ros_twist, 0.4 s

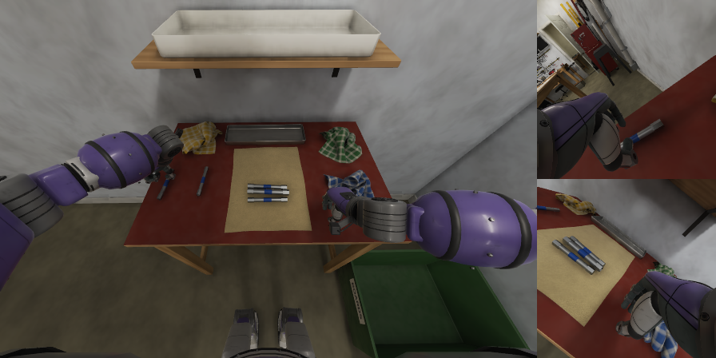R 333 -185 63, 0 0 -100, 99 10 0, 24, tips 15 27 125, 21 66 125, 4 66 125, -13 66 121. L 480 384 35, 0 0 -100, -1 -100 0, 13, tips 18 -27 106, 17 -67 108, 6 -43 75, -10 -40 66. Base. Head 0 54. Camera 98 0 567, 58 0 -81, 0 -100 0

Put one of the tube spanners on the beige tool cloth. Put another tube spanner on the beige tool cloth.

right_twist: {linear: {x: 0.000, y: 0.000, z: 0.000}, angular: {x: 0.00, y: 0.00, z: 0.00}}
right_gripper: {position: 0.024}
right_thumb: {thumb_x: 0.000, thumb_y: 0.000, thumb_z: 0.000}
right_index: {index_x: 0.000, index_y: 0.000, index_z: 0.000}
right_middle: {middle_x: 0.000, middle_y: 0.000, middle_z: 0.000}
right_ring: {ring_x: 0.000, ring_y: 0.000, ring_z: 0.000}
left_twist: {linear: {x: 0.003, y: 0.004, z: -0.001}, angular: {x: 0.00, y: 0.01, z: 0.02}}
left_gripper: {position: 0.013}
left_thumb: {thumb_x: 0.000, thumb_y: 0.000, thumb_z: 0.000}
left_index: {index_x: 0.000, index_y: 0.000, index_z: 0.000}
left_middle: {middle_x: 0.000, middle_y: 0.000, middle_z: 0.000}
left_ring: {ring_x: 0.000, ring_y: 0.000, ring_z: 0.000}
cmd_vel: {linear: {x: 0.000, y: 0.000}, angular: {z: 0.000}}
head: {pan: 0.00, tilt: 0.00}
